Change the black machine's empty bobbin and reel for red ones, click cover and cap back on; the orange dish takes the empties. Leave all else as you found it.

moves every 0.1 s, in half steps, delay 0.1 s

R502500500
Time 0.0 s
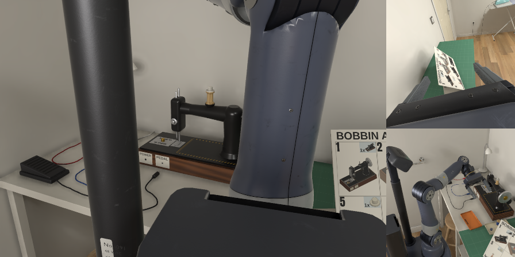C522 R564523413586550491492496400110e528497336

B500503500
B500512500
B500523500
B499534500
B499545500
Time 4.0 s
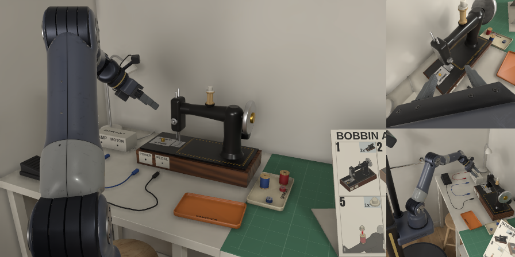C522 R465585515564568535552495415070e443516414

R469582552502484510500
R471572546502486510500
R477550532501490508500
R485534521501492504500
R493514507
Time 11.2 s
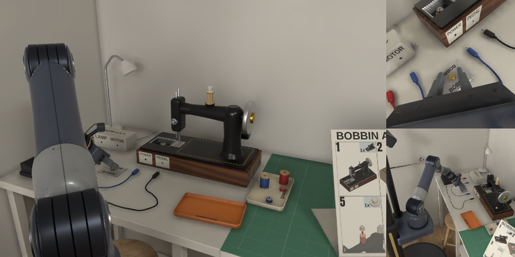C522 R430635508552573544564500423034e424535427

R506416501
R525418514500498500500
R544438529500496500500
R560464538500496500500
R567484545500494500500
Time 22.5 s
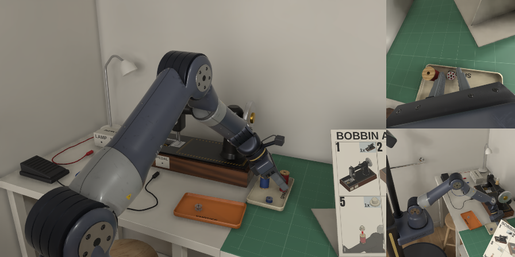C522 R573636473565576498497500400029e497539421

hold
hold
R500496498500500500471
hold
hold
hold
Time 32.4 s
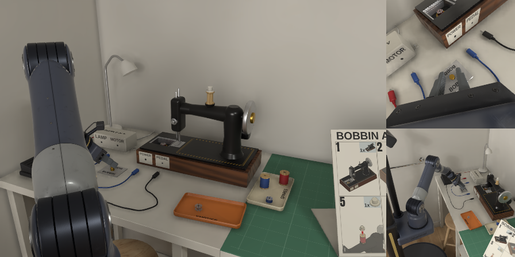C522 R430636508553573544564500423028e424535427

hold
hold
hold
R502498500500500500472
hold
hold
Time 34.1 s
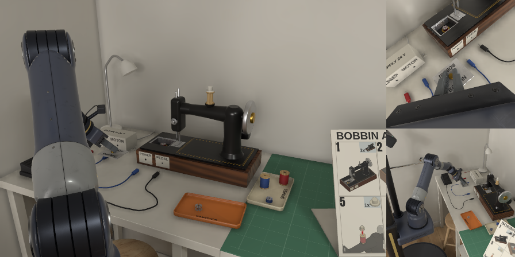C522 R433620510552573544564500423013e428527422

R583492557
R583498558
R583498558
R585498556
R585498556
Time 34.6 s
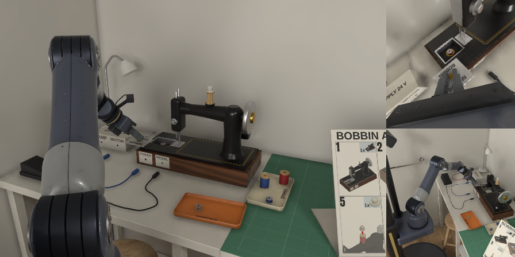C522 R455617526552573543564499423013e439532429

R578500551
R560510538
R532520521
R511522506
R504512499
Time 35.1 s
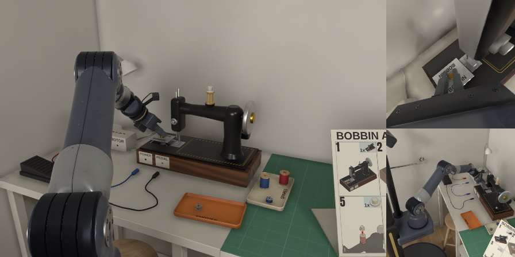C522 R472620538552573543564500423013e448541436

hold
hold
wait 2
R502502498
R502508498
R502510498
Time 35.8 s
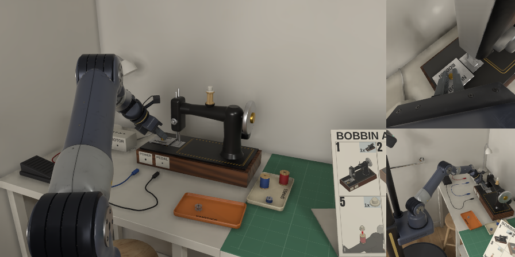C522 R473622538552573544564500423013e448542437

R502508498
R500510498
R500516498
R500520498
R502524498
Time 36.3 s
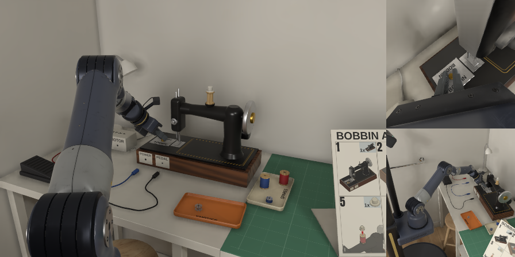C522 R473623538553572544564500423013e448543438

R502528498
R502532498
R502536498
R501536496
R502500502500500500500
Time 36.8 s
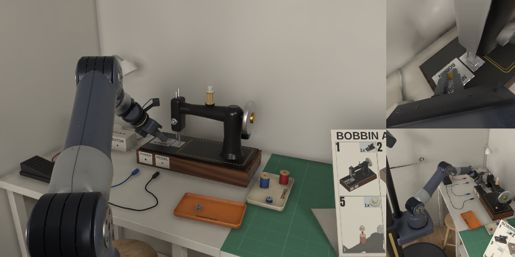C522 R473624538554572545564500423013e447544438

R502502500498500502500
hold
hold
hold
hold
R500500498498500502500
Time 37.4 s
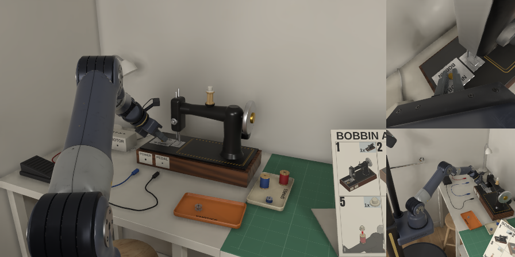C522 R473624538553572545564500423013e448543438

hold
R500496498
R500496498498498500500
hold
R502496498500500500500
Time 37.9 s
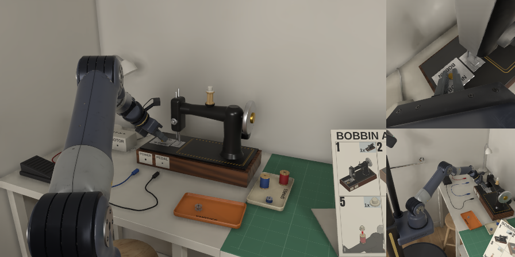C522 R473624538552573544564500423013e448543438

hold
hold
R500496498500500500531
hold
hold
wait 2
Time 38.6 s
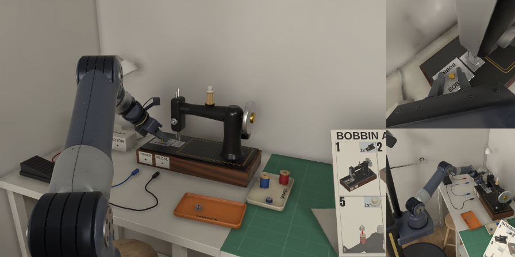C522 R473623538552573544564500423036e448543438

hold
R499488494
R494470491
R490454475
R486446454
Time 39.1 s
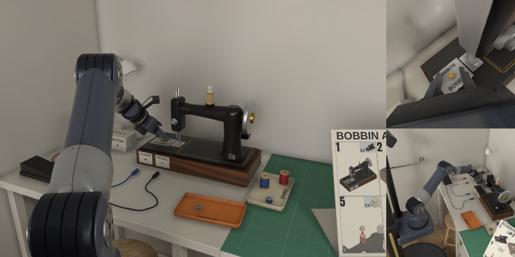C522 R472621538553573544564500423044e447541436

R486448431
R487456413
R491460404500498500500
R493460404
R503454412
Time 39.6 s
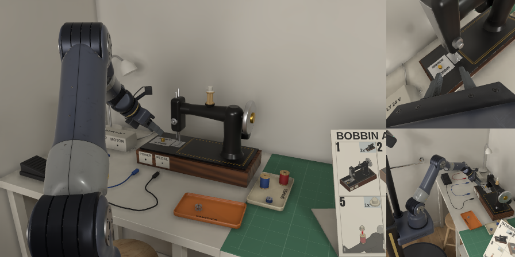C522 R468608519552573545565500424044e446522421

R517444426
R536438449500500500500
R548436473
R558436494
R561440510500498500500
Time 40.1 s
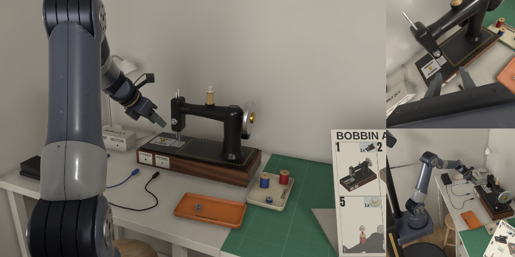C522 R475593502552572545566500425044e450508403

R562442520
R561444522
R561444522
R561446522
R561444522500498498500
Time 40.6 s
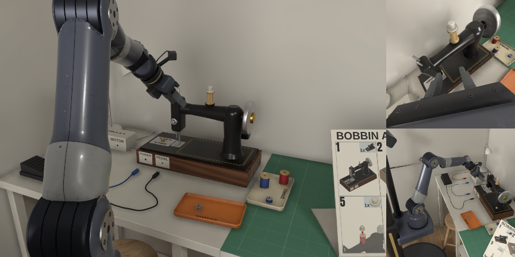C522 R491578507551573546566500425044e456507401

R561444522
R559444522502498500500
R556450519
R549456516
R534468510
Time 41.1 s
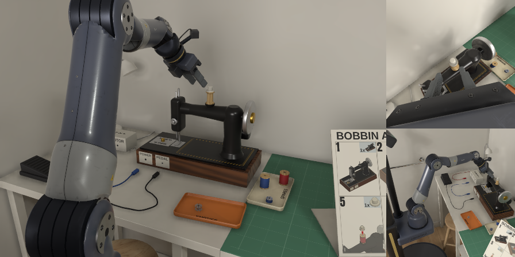C522 R507563513551572547568500426044e462509404

R519480507
hold
hold
hold
hold
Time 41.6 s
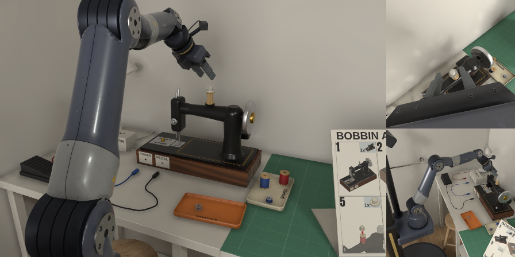C522 R512558515551572547568500426044e464511406

R511510506500500500490
R519524513
R519532513
R514534510
R509530505
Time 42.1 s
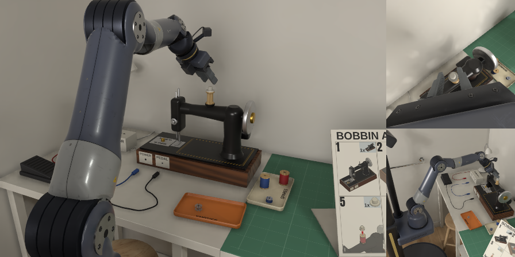C522 R515564518551572547568500426034e466513409

R504522499
R499510496
hold
hold
hold
R502498498500500500466
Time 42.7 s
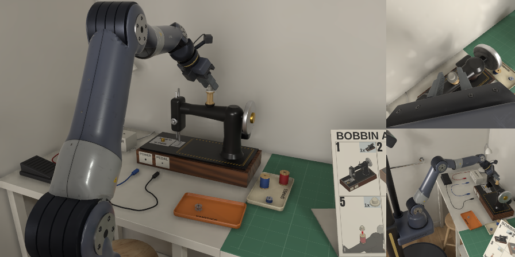C522 R516568519551572547568500426034e466514410

hold
hold
hold
hold
hold
hold
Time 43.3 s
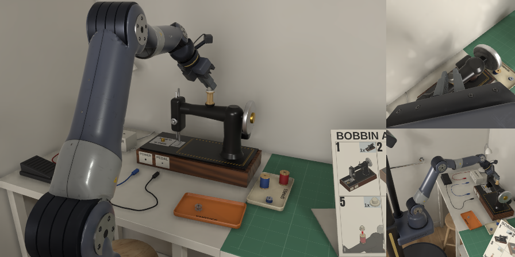C522 R516568519551572547568500426015e466514410

R500490498
R499480496
R494464487
R483466473
R468482447
R457506428
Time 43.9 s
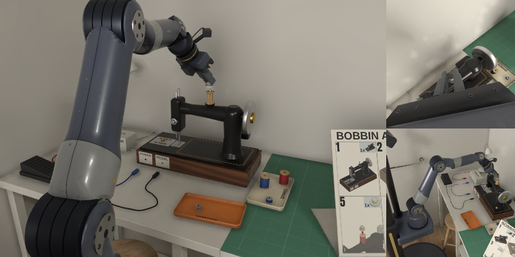C522 R514562516551572547568500426015e465512407

R461540440
R477570463
R491586485
R499588496
R502590500
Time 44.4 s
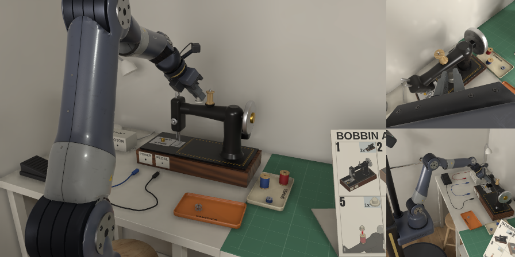C522 R507575504551572547567500426015e461506398

R502590500
R500586500
R500588500
R500588500
R502584500
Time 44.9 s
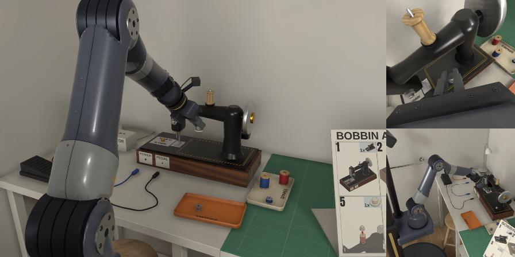C522 R507601504551572547567500426015e463512408

R502578498
R500570498
R500550498
R500530498
R500512498
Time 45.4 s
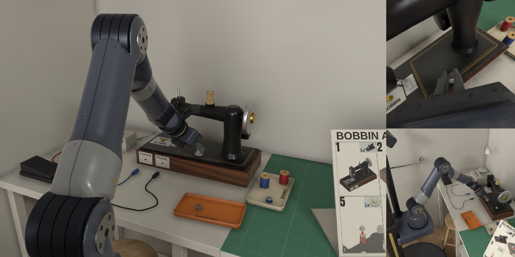C522 R507621505551572547567500426015e465520418

hold
hold
R502498498500500500532
hold
hold
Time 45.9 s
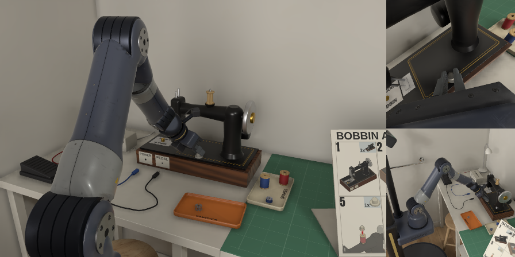C522 R507622505551572547568500426021e466521419

hold
hold
hold
R500488498
R500468498
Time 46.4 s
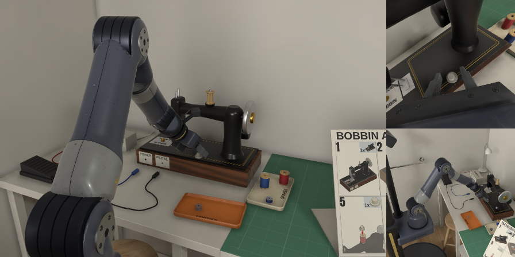C522 R507622505551572547568500426047e466521419

R500442500
R500420500
R502408498498500502500
R502400498
R500396498
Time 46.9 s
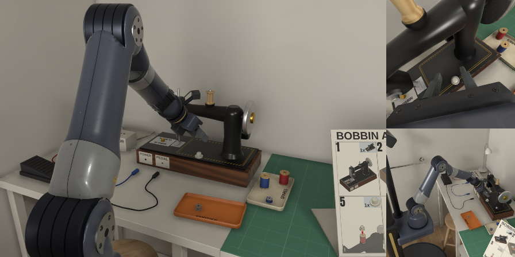C522 R507606505551573546568500426047e464514411

R500396498498500502500
R502398500
R505396503
R511416518
R526452544498500500500
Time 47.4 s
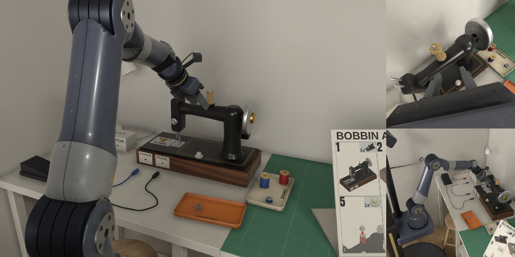C522 R507577505550574546568500426047e462507400

R536486557
R537508550
R529516536502500500500
R522516523
R514510512
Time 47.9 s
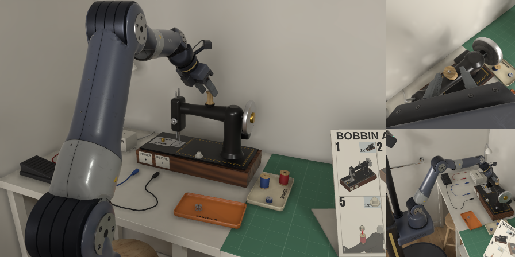C522 R515573518549575545568500427047e466515411

R507504503
hold
hold
hold
R499498496500500500460
R499498496500500500460
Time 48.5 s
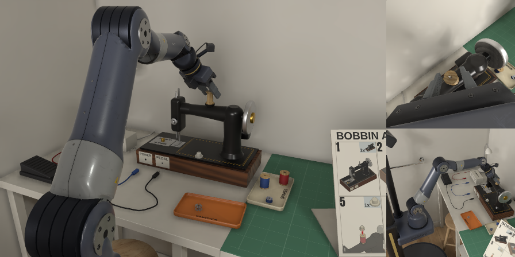C522 R517575519549574545568500427047e467516413

R500498498500500500460
R500498498500500500467
hold
R502498498
R502488498
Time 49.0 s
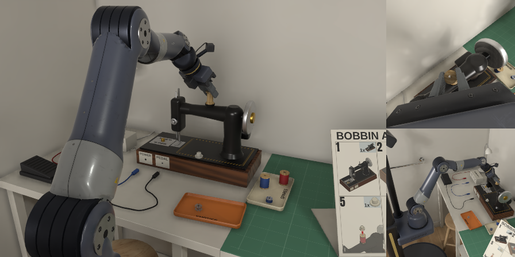C522 R517575519549574545568500427027e467516413

R502468498
R500452498
R499448496
R499446496
R501442496
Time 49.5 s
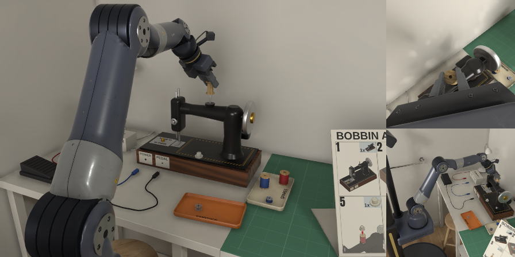C522 R517565519549574545568500427027e467515412

R492452477
R476472443
R469498416
R476524407500502500500
R490548408500506502500
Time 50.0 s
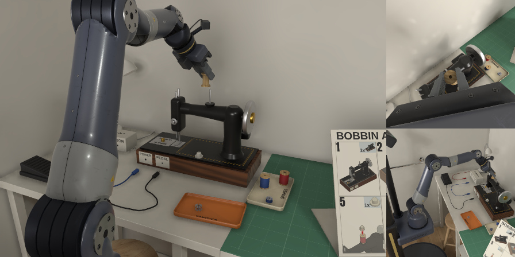C522 R512558506550574546568500426027e464508400

R504564416500508502500
R512576421498508500500
R513576425498508500500
R513576425500508500500
R515574422500508500500
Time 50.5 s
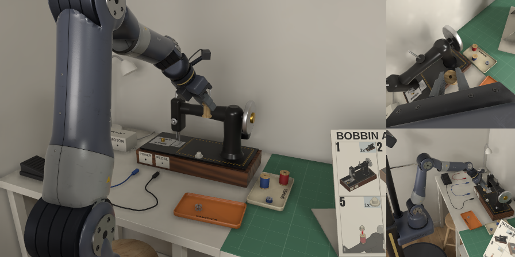C522 R514578484552574542562500422027e461501386

R515574424498508500500
R515578422498508500500
R513576425500508500500
R515576424500508500500
R515578424500508500500
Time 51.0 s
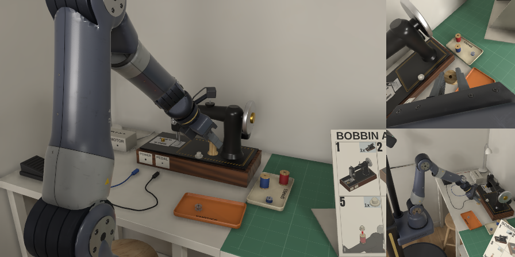C522 R518599463555574538557500417027e462500382

R515578424500508500500
R511580437500508500500
R507584456
R506584475
R502574489500502500500
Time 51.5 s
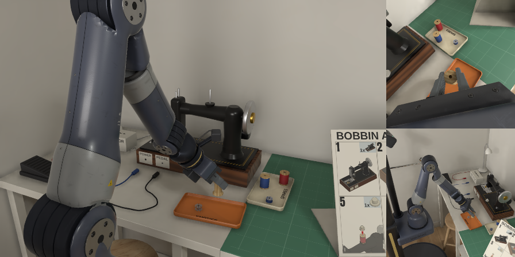C522 R521622447557574535552500415027e468504389

R500558498
R498540500
R500520500
R500506500
hold
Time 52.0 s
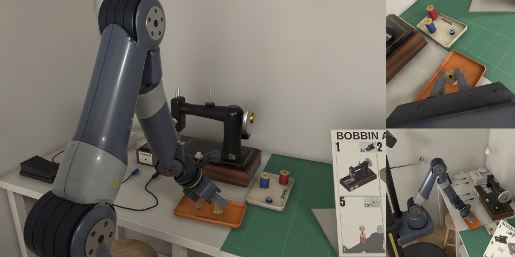C522 R521634447558574534551500414027e475511402

hold
R502500498500500500519
hold
hold
hold
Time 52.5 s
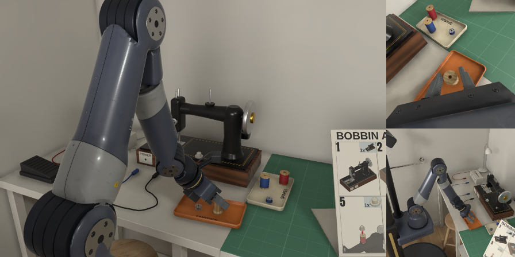C522 R521634447558574534551500414046e475511402

R500486500
R500464500
R505438503
R514418508
R534424522500502502500
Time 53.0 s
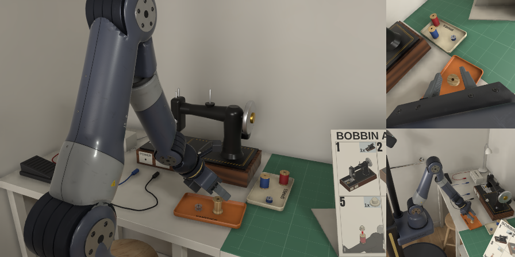C522 R522624447558574534551500414046e472507395

R561454544500504502500
R581478559500506500500
R588494562498506500500
R590498561498506500500
R586498562500506500500
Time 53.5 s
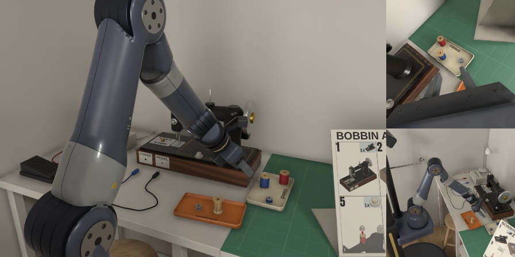C522 R541615461558575531547500412046e476507394

R588498564500506500500
R590498561500506500500
R583504557500506500500
R574512550500506500500
R555522537
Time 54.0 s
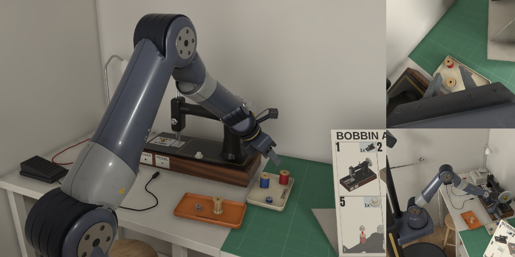C522 R565616478559576527542500409046e489519407

R528530519
R511524506
R502510500
hold
hold
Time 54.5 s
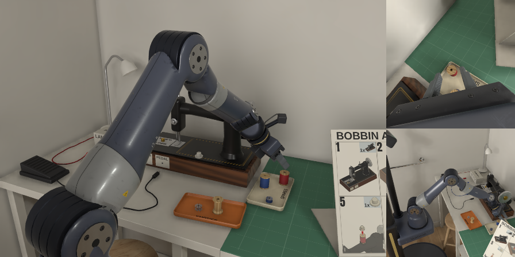C522 R571621482560576527541500409046e495527412

hold
R500500498
hold
R498500498
R498500498
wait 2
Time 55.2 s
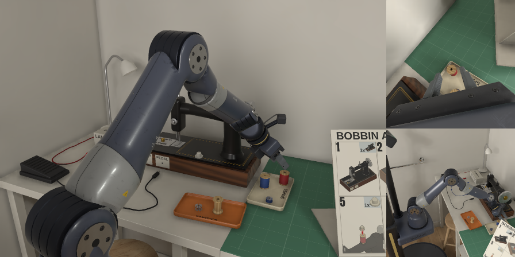C522 R570621482560576527541500409046e495527412

R513514504
R524530508
R528540509
R524542510
R516538507
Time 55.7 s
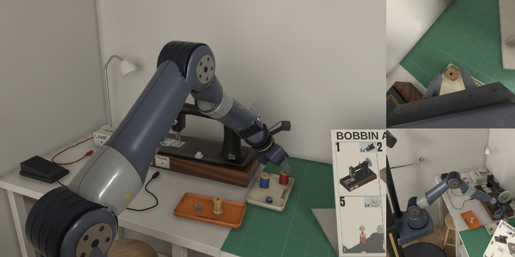C522 R575628484560576527541500409046e498533415

R509528503
R504514499
hold
hold
hold
hold
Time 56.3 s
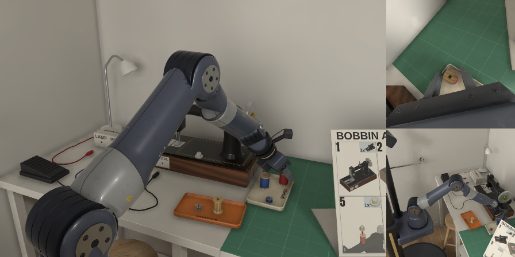C522 R577634485560576527541500409046e501538418

R500496500
hold
R498496498
hold
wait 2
R500498498500500500460
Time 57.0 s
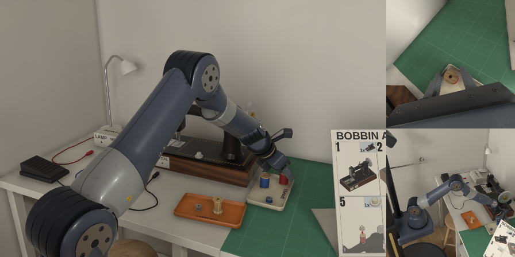C522 R577633485560576527541500409046e501538418

R500498498500502500460
R500498498500502500460
R500498498500500500466
R500498498
hold
R498486498
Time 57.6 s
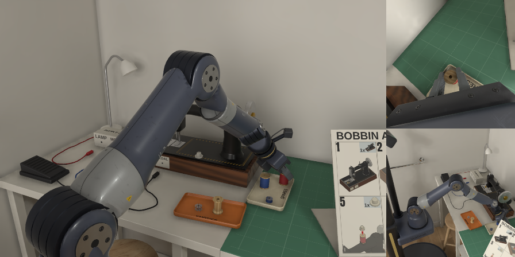C522 R577633485560576526540500408029e501538418

R498464498
R493440495
R485424486500498500500
R466424469
R443440451500496500500
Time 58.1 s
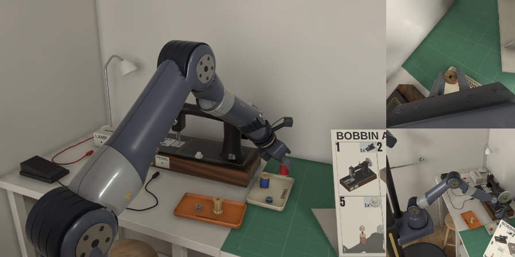C522 R576622484560576527541500409029e497531414

R428452439500494500500
R423458434500494500500
R420458439500494500500
R416454450500494500500
R414446470498492502500
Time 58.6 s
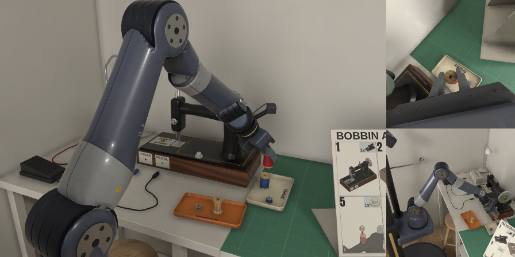C522 R557608469559575530545500411029e483512399

R416438496498492502500
R423434522500490500500
R432432542500490500500
R441432559500490500500
R443434569500490502500
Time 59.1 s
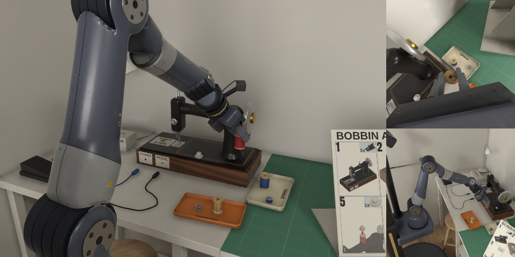C522 R535591470556575535553500415029e469503387

R446434572500490502500
R448434572500490500500
R449436570500490500500
R447436570500490500500
R448436572502490500500
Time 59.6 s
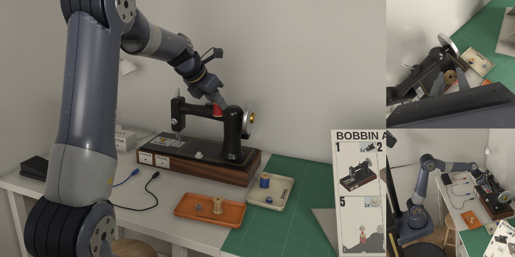C522 R520573489552576539560500420029e464503390

R448434572502490500500
R464442571500490500500
R488454573500492500500
R516474570
R541494558502498500500
